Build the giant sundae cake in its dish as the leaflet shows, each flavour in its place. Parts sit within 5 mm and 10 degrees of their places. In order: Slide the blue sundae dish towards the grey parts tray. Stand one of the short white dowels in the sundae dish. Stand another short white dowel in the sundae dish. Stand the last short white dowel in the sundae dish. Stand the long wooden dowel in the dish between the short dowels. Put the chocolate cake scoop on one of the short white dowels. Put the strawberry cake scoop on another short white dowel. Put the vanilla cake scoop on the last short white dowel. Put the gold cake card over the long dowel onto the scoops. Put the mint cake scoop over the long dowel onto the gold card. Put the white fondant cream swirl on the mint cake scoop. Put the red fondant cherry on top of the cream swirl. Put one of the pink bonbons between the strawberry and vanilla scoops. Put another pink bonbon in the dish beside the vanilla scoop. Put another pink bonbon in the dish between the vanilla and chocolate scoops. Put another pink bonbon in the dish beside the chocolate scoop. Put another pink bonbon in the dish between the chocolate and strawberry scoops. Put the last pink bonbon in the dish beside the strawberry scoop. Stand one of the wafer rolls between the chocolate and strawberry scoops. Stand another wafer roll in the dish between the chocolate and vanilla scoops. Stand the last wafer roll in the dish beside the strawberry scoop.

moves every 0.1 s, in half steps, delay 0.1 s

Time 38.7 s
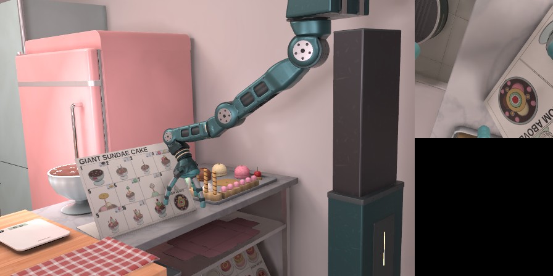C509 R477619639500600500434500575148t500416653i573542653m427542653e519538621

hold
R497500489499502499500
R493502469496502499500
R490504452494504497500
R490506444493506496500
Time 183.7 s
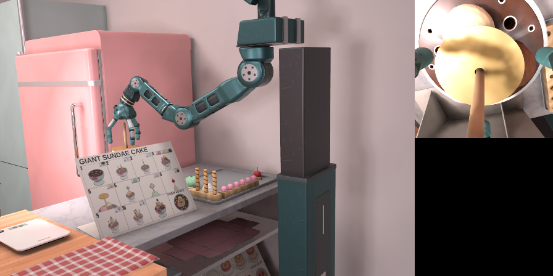C509 R411569705501600502600499499121t500432652i560535652m440534652e478545675

R566484542509500493500t500497500i498499500m502499500
R582496547507500492500t500500499i496498500m504498500
R592514543505500494500t500502500i497498500m503498500
R597530536505500494500t500504500
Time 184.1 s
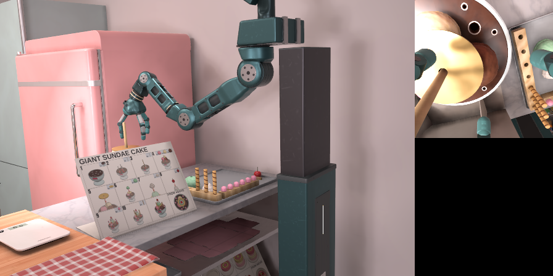C509 R424566713505600508600495498114t500433652i556532653m444532653e482547679

R595546528t500501500i499499500
R587558521502498499500t500507500i490494500m510494500
R581568516500498500500t500501500i499500500m501500500
R577576514t500504500i496498500m504498500
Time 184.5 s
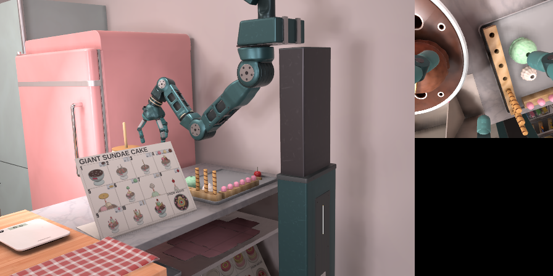C509 R443575720507599510600493499104t500438652i552530653m449530653e494560681

R571582513496500501500t500499500i504502500m496503500
R565586512494500502500
R561590513494500505500
R555590515494500505500
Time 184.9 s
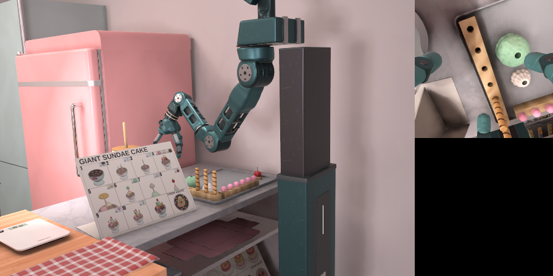C509 R459592723505600508600495500103t500439653i552530653m448530653e509571677

R552586521492502503500
R548576523492502503500
R542560525495502504500
R537544525496502505500
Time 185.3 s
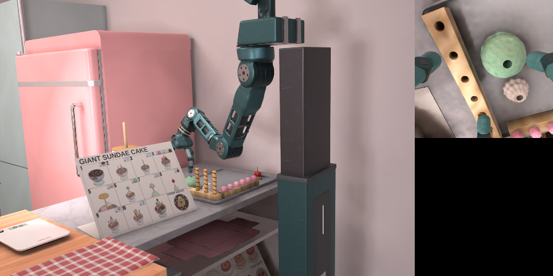C509 R470610726502600502600498499105t500439653i553530653m447530653e519577674

R528526519
R521514514498500501500
hold
R502500503
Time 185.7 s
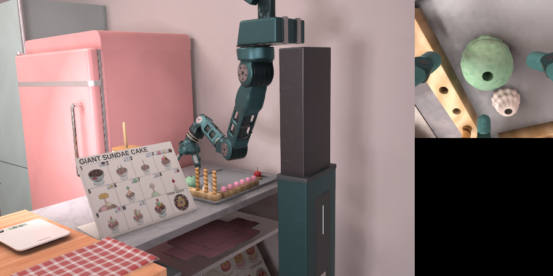C509 R476617731500600500600500498105t500439653i553530653m447530653e524578674

hold
hold
R497516502t500505500i498499500m502499500
R495532506t500507500i497498500m503498500
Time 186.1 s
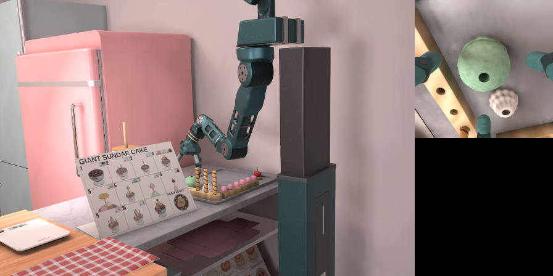C509 R476617731500600500600500498105t500439653i553530653m447530653e524578675

R496542505
R500542503500502500500t500502500i496498500m504498500
R500538500i496498500m504498500
R500528500i496498500m504498500
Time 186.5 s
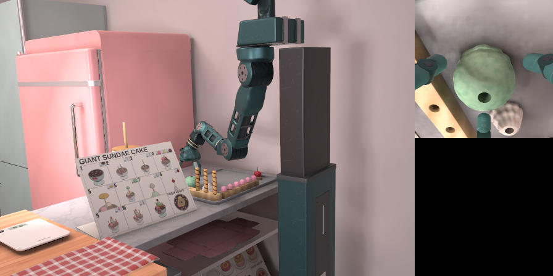C509 R476626732500600500600500498095t500445653i549528653m451528653e524579674

R500516500t500502500i496498500m504498500
Rt500504500i496498500m504498500
Rt500504500i496498500m504498500
Rt500505500i496498500m504498500
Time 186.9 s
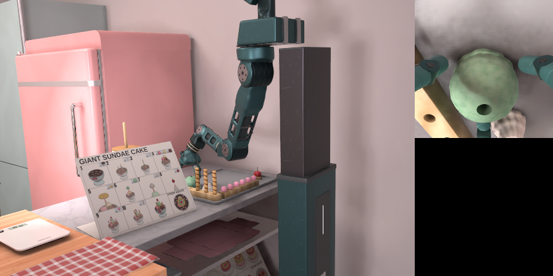C509 R476629732500600500600500497086t500448653i544526653m456526653e524579674

Rt500505500i496498500m504498500
Rt500505500i496497500m504497500
Rt500505500i495497500m500500499
Rt500505500i495497500
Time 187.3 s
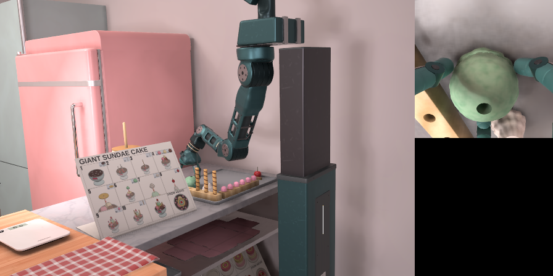C509 R476628732500600500600500497076t500454653i540523653m459524653e524579674

Rt500505500i500500499
Rt500503499i496498499m504497500
Rt500503499i494497499m506496500
Rt500503499i493496499m507496500
Rm505497500
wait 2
R500486500
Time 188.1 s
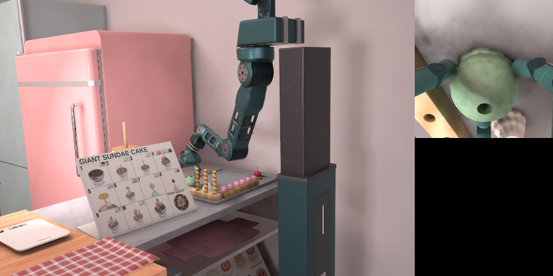C509 R476628732500600500600500497072t500457652i538522653m460523653e524579674

R499470498
R493450498
R486434495
R472420494500498500500
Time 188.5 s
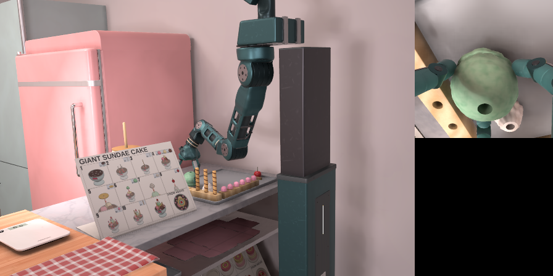C509 R475621732500600500600500497072t500457652i538522653m460523653e524579674

R456412489
R443408486
R438408485
R434410483
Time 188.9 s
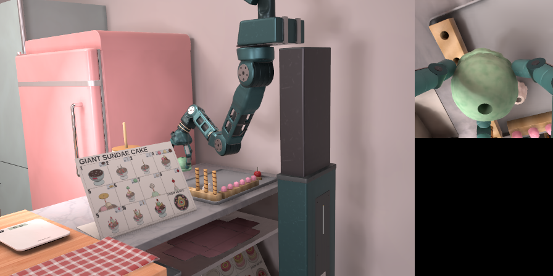C509 R465602729500600500600500498071t500457652i538522653m460523653e517574678

R432410482
R432410482
R434412483499498498500
R434412483i496496499m504498499
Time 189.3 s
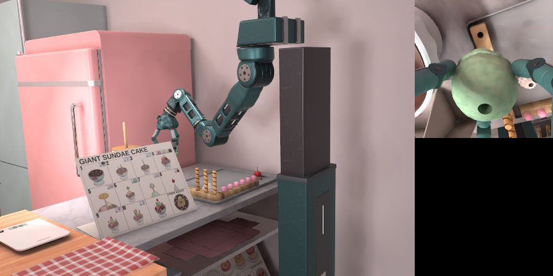C509 R451583726500600500600500498071t500457652i537522652m461523653e505565684

R434412483
R432410482i496496499
R434410480501500502500i496496499
R434410480i496496499
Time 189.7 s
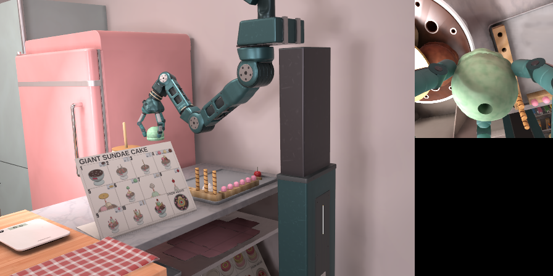C509 R437565722501600500600499499071t500457652i537522652m461523652e492552687

R436410479i496496499
R436414476500500503500i496496499
R438422472i496496499
R443440466i496496499
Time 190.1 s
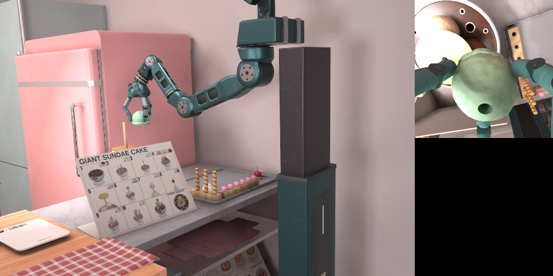C509 R423547717500600500600500499071t500457652i537521652m461522652e480535687

R450460458i496496499
R457486455i496496499
R464502454i496496499
R475510464i497496499
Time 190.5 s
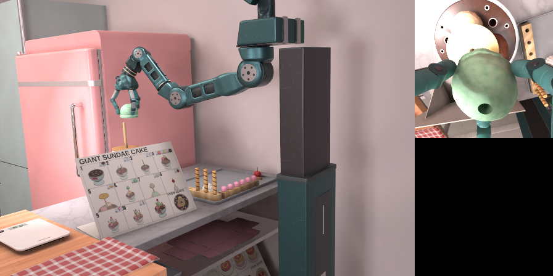C509 R413540708500600500600500499070t500457652i537521652m461522652e473526683

R484510477i497496499
R495506491i497496500
R500502497i497496500
Ri497496499
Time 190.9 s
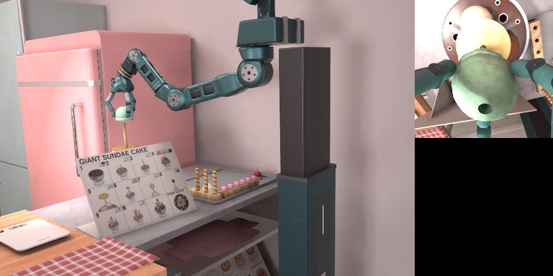C509 R410542704500600500600500499070t500457652i537521652m461522652e471527679

Rt500503500i496496499
Ri497496499
R496500501502502499500i497496499
R491502502i497496499
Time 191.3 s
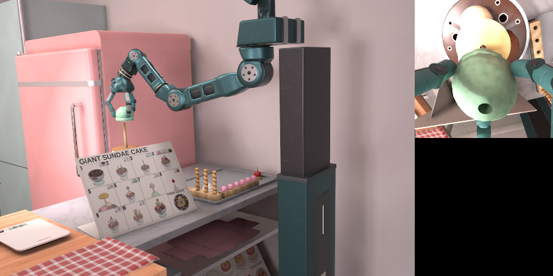C509 R410542704500600500600500499070t500457652i537521652m461522652e471527679

R493502501502500499500i497496499
Ri497496499
R500504500i497496499
R503508500i497496499
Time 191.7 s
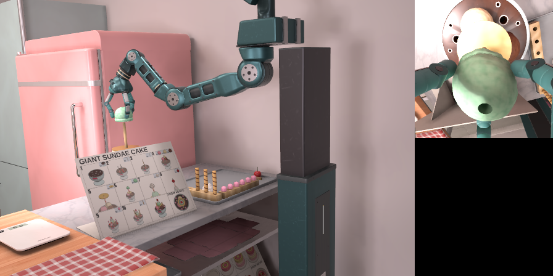C509 R408542704501600501600499498070t500457653i537521652m461522652e471526678

R503510500i497496499
R500510500i497496499
R500510500i497496499
R500510500i497496499
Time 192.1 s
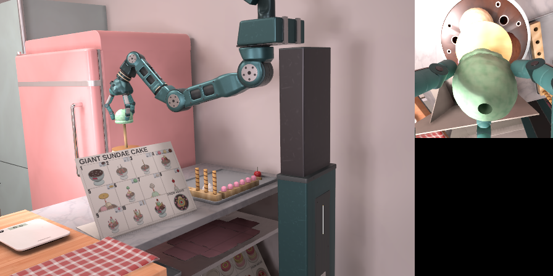C509 R409545704501600501600499498070t500457653i537521652m461522652e471528678

R500510500i497496499
R500510500i497496499
Ri497496499
Ri497496500
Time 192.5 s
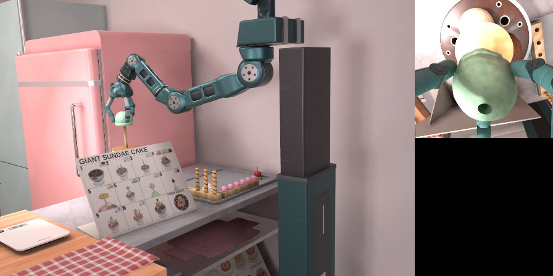C509 R408547704500600501600500498070t500457653i537521652m461522652e472529678

R502498499i497496500
Ri497496499
Ri497496499
R500504500i497496499
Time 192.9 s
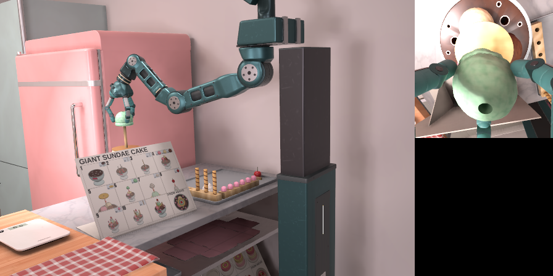C509 R409547704500600501600500498070t500457653i537521652m461522652e472530678

R501514502i497496499
R503528500i497496499
R503540500i497496499
R502552499i497496499
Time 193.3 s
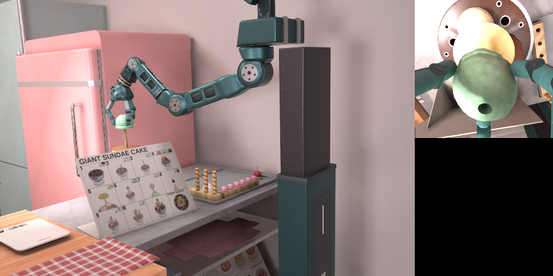C509 R409551704501600501600499498070t500457653i536521652m461522652e472532678

R502558499t500503499i497497499
R503558500i497496499
R503552500i497496499
R503544500i497496500
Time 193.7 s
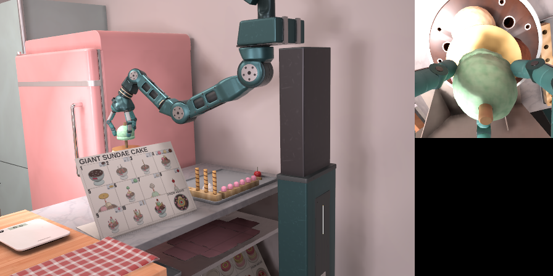C509 R409563704501600501600499498069t500458652i537521652m461522652e475540676

R503536500i497496500
R503528500i497496500
R502520499i497496499
R500512500i497496499
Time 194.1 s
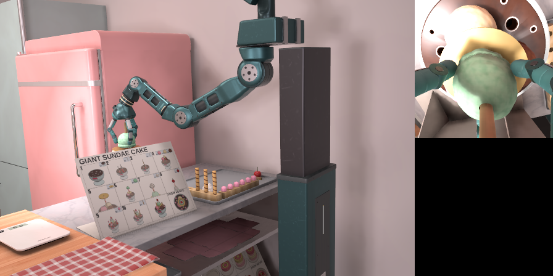C509 R410571704501600501600499498069t500458652i537521653m461522652e477544675

R500504500501498502500i497496499
Ri497496499
Ri497496499
Ri497496500m502498500
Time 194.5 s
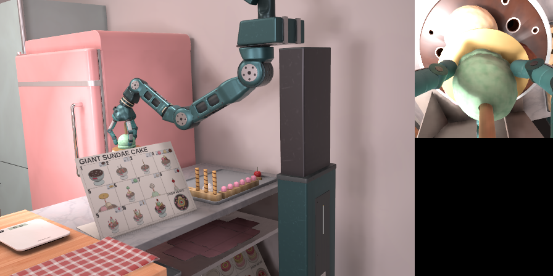C509 R410572704500600501600500499069t500458652i536521652m461522652e478546675

R500502500i498497500
Rt500501500i499499500m501499500
R500500500t500499500i500500499m499500500
Ri501501500
R500500500t500498500i502501500m498501500
Rt500497500i502501500m498501500
Rt500495500i504502500m496502500
Ri505503500m496502500
